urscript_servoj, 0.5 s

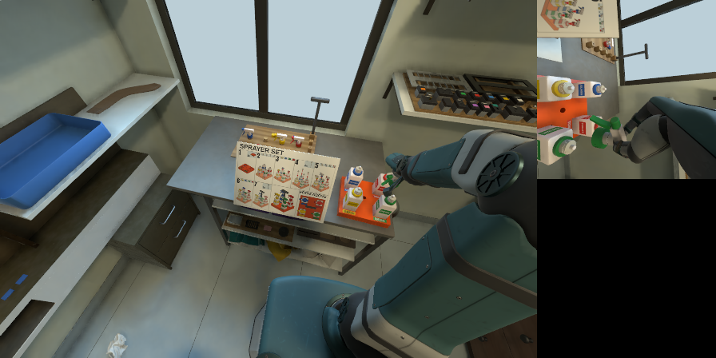R joints 19 8 130 -8 -51, 535 -184 281, 20 -57 -80, 94 33 0, 2, tips 16 34 124, 17 57 126, 7 45 63. Torso joints 641. Base. Camera 14 187 825, 60 11 -79, 19 -98 0
servoj([0.3359, 0.1411, 2.2662, -0.1445, -0.8940])
rq_move(249)
set_thumb([0.016, 0.034, 0.124])
set_index([0.017, 0.057, 0.126])
set_middle([0.007, 0.045, 0.063])
set_torso([0.641])
set_base([0.000, 0.000, 0.0000])

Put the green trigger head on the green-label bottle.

servoj([0.3965, 0.2625, 2.2841, -0.2839, -0.8993])
rq_move(255)
set_thumb([0.018, 0.049, 0.119])
set_index([0.019, 0.041, 0.120])
set_base([0.000, 0.000, -0.0002])
